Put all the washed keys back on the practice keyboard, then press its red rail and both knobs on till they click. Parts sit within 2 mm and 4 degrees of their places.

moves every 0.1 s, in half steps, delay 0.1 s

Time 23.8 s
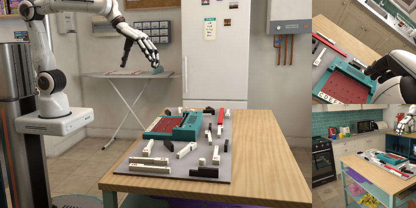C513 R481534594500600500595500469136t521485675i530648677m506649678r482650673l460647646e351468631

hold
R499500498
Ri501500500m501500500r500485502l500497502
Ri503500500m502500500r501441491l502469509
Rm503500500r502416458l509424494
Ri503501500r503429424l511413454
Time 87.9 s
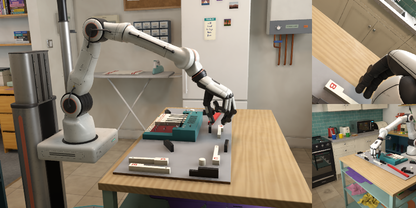C513 R566593552499600501598501479024t521543677i534589678m509589678r486557593l470555584e440495581

hold
hold
hold
hold
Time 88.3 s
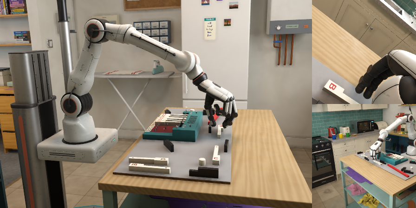C513 R566594552500600500598500478024t521543677i534589678m509589678r486557593l470555584e440495581

hold
R497498499
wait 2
R497514499
R498528501
R498534501
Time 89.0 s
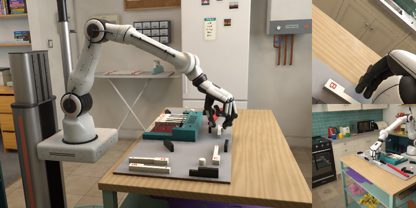C513 R566597552500600500598500478024t521543677i534589678m509589678r486557593l470555584e441496581

R497526499501502497500t500504500i500496500m500497500
R497514499t500506500i500494500m500495500
Rt500506500i500494500m500495500
Rt500506500i500494500m500495500
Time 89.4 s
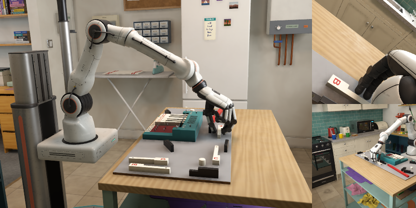C513 R566601552501600501597500478015t521548677i534584678m509585678r486557593l470555584e442496580

Rt500506500i500494500m500495500
R497500499t500506500i500493500m500495500
Rt500503499i499497499m500499500
Rt500506497i499496498m499498498r500500499
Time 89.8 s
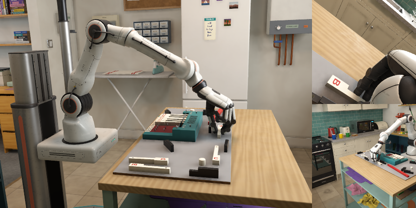C513 R566601552501600500597499478009t522551678i535580680m509581679r486557593l470555584e442496580

Rt501510496i498495497m499497497r500500496l501501497
Rt501512496i498493498m499495498l501501496
R498494501r500500496
R497476499500498500500m500496499r500500496l501501496
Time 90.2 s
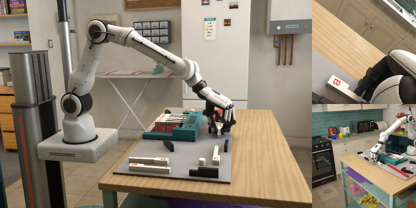C513 R566601552501600501597499477008t521551677i534580679m508581678r486557589l470556581e442496580

R494456501498496501500m500496498r500501496
R477440504498482501500r500501496l501501497
R462434510500466500500r500501496l500501497
R451448511503458501500
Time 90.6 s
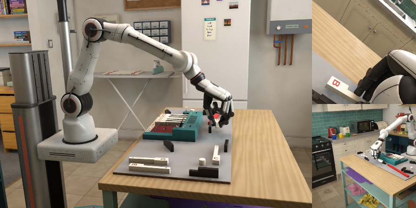C513 R562590553500600499600499491008t521551677i533580679m509581678r486558585l470557577e436494581

R448468513503454501500r500501496l500501497
R443482513503450501500
R437490515501444502500r499501497l500501498
R432494517501440502500
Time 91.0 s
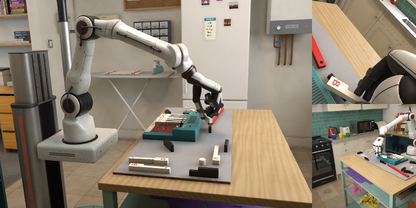C513 R550585556501600498596499529008t521551677i533580679m509581678r486558581l469558574e429492581

R427498518504438503500r499502499l500501499
R426500519504434503500
R424500520502432503500
R422500521503432505500r500502499
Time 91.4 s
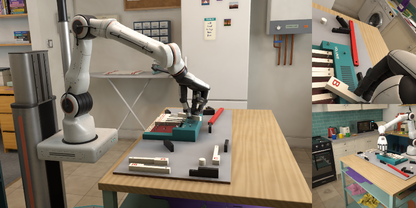C513 R534585560502600498571500571008t521552677i533580679m509581678r485560580l469559573e426491580

R424502520503434505500
R427506518503436505500
R442510514503448505500
R461514508501466506500
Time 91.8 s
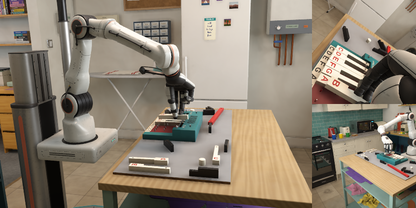C513 R519586564503600499532500595008t521552677i533580679m509581678r486561580l469559572e427491579

R480514505501482506500
R492506502
R497502499502498503500
hold
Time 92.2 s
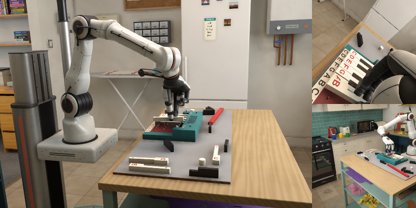C513 R517588565501600500524500597008t521552677i533580679m509581678r486561580l469559572e428492579

R498500501502500503500
R501500502506504506500
R503502501510506510500
R502508499509506509500
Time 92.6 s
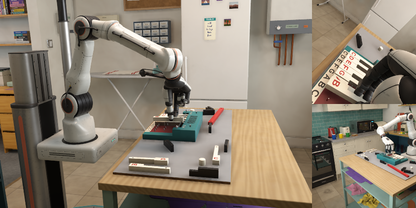C513 R517589565497600504526497597008t521552677i533580679m509581678r486561580l469559572e431493577

R500516500
R498518501
R500518500t501510498
R500512500t501504499i500497499m500498499
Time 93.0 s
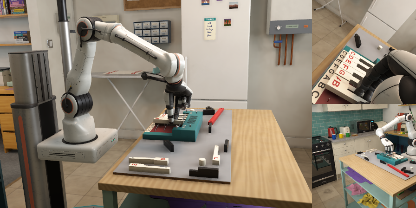C513 R517593565495600506528496596008t521551677i533580679m509581678r486561580l469559572e434494575

Rt500499500i500501500m500501500
hold
Rt500499499i500502500m500502500
Rt500498500i500503500m500503500
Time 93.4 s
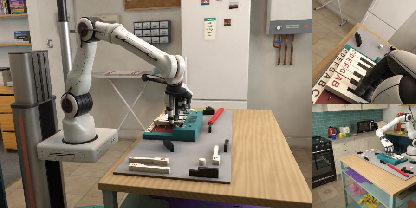C513 R517593565495600506528496596011t521549677i534581679m509582678r486561580l469559572e434494575

Rt500497500i500505500m500505500
Rt500497500
Rt500499500i500505501m500504501
Ri500504501m500503501
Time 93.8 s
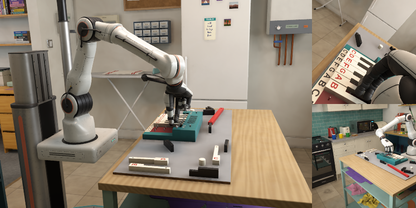C513 R517593565495600506528496596017t520547677i533584678m509586677r486561580l469559572e434494575

Ri500504501m500503501
Ri500504501
Ri500505501
Rr501500500l499500500
Ri501505501
Rt500499500i501506501m500503501r500500501l500500501
R500486500t500497500i501511500m500506501r499500504l501500504
R502468495500504500500t501497500i501511500m500507501r499499506l501498505
R511458471500518500500i501504500m500501500r500497510l502497508
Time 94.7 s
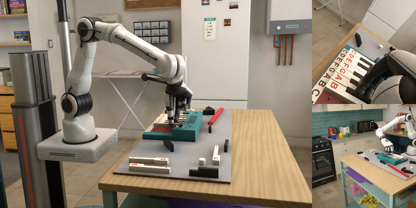C513 R517591565495600506528495596025t520545677i533592679m509591678r486561582l468559575e433493576

R525458442499536498500i500496500m500497500l501498505
R536470416497550499500r500499503l500500504
R540484404497558499500i500496499r500500503l500500502
R545494397496564497500m500499499l501500502
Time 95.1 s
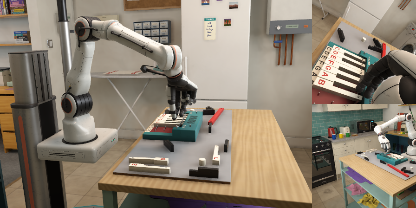C513 R524583551497600506555497584025t521544677i534590679m509590678r486558590l469557582e432494572

R545498397494564497500
R546500398494564497500r500499502l501499501
R547498396494566497500l500499501
R547498396492566498500l500499501
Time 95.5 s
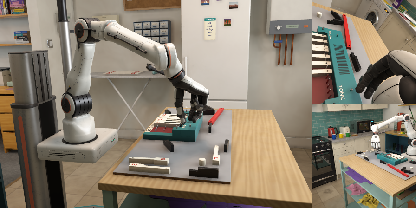C513 R535583528499600506588498548024t521544677i534589678m509589678r486558593l470556584e434496567

R546500398492564498500
R547502400492562498500
R545508404492560498500
R537522419492550498500
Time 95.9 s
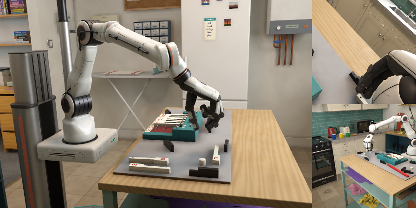C513 R545584505499600504600501502024t521544677i534589678m509589678r486557594l469555584e438499563

R531536437492540498500
R520544461492526498500
R507540484495512498500
R499526498
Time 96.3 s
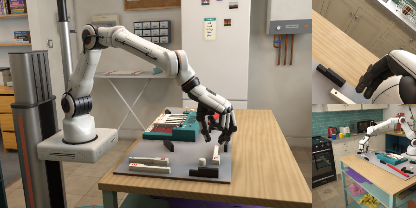C513 R551592493500600502597501476024t521544677i534589678m509589678r486557594l469555584e443502560

hold
R499500503
R499498503497500499500
hold
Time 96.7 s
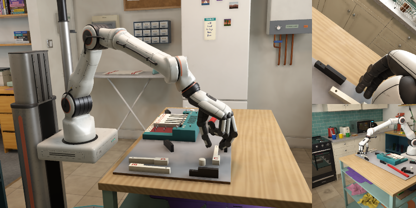C513 R551594493500600501597500475024t521544677i534589678m509589678r486557594l469555584e443502560

R498500501
R498510501
R502524503
R502530503
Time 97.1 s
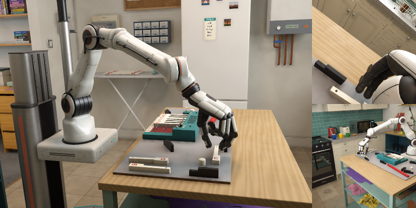C513 R551596493500600500597500475024t521544677i534589678m509589678r486557594l469555584e443502560

R499526503t500501500
R497516502t500505500i500496500m500496500
hold
R498500501t500505500i500496500m500496500
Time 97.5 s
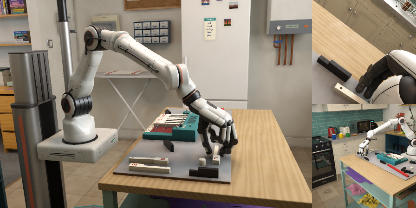C513 R552601494500600500597500475019t522547677i534587678m509587678r486557594l469555584e444503559

Rt500505500i500496500m500496500
Rt500504500i500496500m500496500
Rt500505500i500496500m500496500
Rt499500500i500498500m501500500
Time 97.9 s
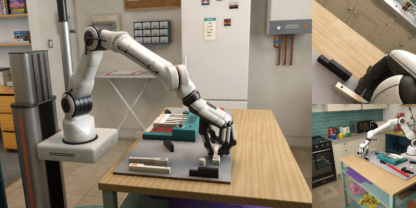C513 R552601494500600500597500475010t522551677i534583678m509583678r486557594l469555584e444503559

Rt500504498i499499499m500499499r500500499
R498500501t500508497i499497499m500497498r500500496l501501497
R498498501t501511496m499496498l501501496
R498484501i499496498r500500496
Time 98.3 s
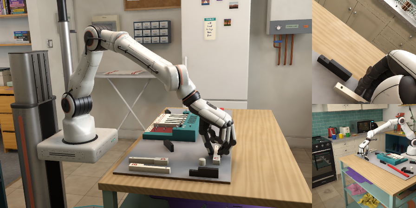C513 R552601494500600500597500475009t521552676i534582678m509583677r486557591l470556583e444503559

R498464501i499496498r500500496l501501496
R492438511499508498500t501508498m500496498r500500496
R483418528500518500500r500501496l501501497
R473428545500528500500r500501496l500501497
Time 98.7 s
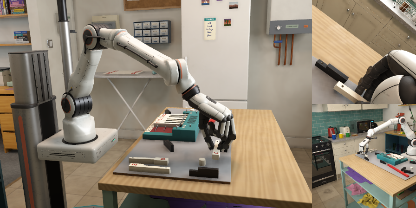C513 R551592495501600500596499471008t522553676i533583677m509583677r486557587l470557578e439499564

R469456556499534503500
R466472562499538503500r499501496l500501497
R466480562499538503500
R465490561499538503500r499501497l500501497
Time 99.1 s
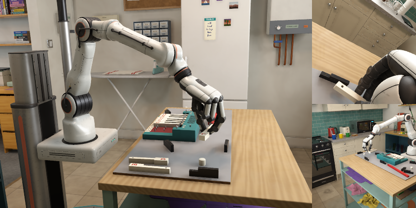C513 R544582507501600500584499447008t522553676i533583677m509582677r486558582l470558574e428492577

R465498561501538502500
R464498563501538502500r500502498
R460498568500542504500
R459500574500546504500
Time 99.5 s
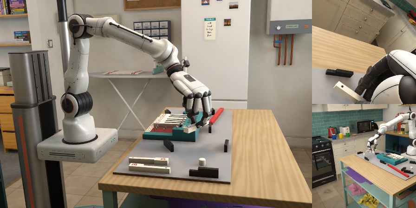C513 R536582520501600500565499424008t522553676i533583677m509583677r486560580l469559572e420489585

R455500583499552503500
R446500592499560503500
R443500598502564503500
R444502600503564505500
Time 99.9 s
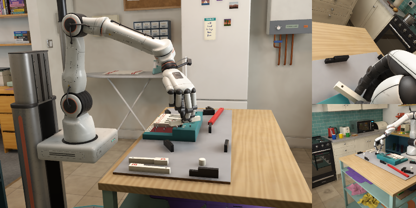C513 R525582539502600499527498404008t522553676i533583677m509582677r486560579l469559572e413488590

R447508594503560505500
R451516585503554505500
R461524565503542505500
R478532538503524505500
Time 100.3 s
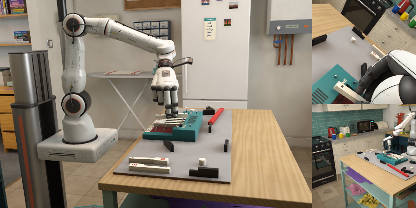C513 R514584558502600498484499401008t522553676i533583677m509582677r486560579l469559572e416489591

R488528516505510504500
R494516506505504504500
hold
hold
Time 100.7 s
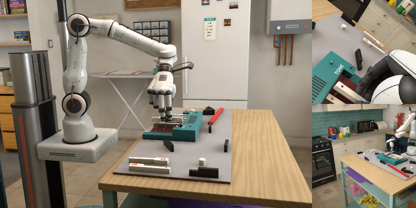C513 R512588562500600500476500403008t522553676i533583677m509582677r486560579l469559572e419489591

hold
R501502502500496504500
R505504504501494506500
R504510503
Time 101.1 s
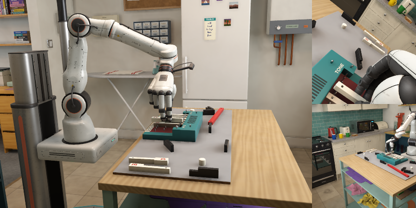C513 R512589562498600500478500403008t522553676i533583677m509582677r486560579l469559572e420489592

R500514500
R499516498500500500500
R500514500t500506498i500497499m500497499
R500508500t500502500i500499500m500499500
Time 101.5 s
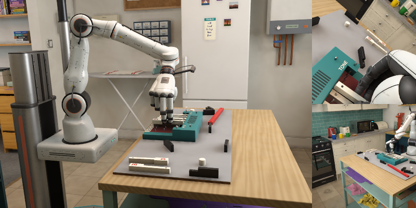C513 R513592562497600501478500402008t522553676i533583677m509582677r486560579l469559572e422489592

Rt500499500i500501500m500501500
R499500498t500499500i500501500m500501500
Rt500498500i500502500m500502500
Ri500502500
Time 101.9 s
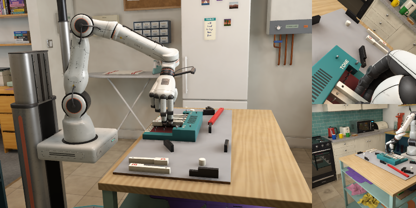C513 R513593562497600501478500402011t521551676i534584678m509584677r486560579l469559572e422489592

hold
Rt500497500r500497504l500499502
Ri500499500r500497509l501497508
Ri500499500m500501500r500497509l501498506
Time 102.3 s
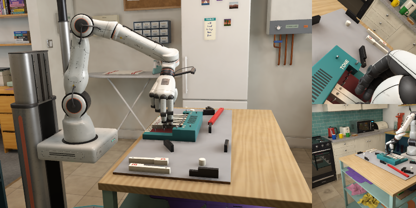C513 R513593562497600501478500402015t521549677i534586678m509585678r486558581l469559573e422489592

Ri500500501r500499504l501497505
Ri500501500r500500503l501498504
Rr500500503l501498504
R498498497
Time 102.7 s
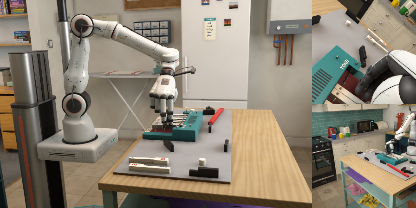C513 R513593562497600500478500402017t521548677i534586678m509586678r486557589l470555581e422489592

R494490485r500500503l500500502
R490484466l500501502
R482484435r500500502
R473490407499498498500t500496500i500503500m500503500
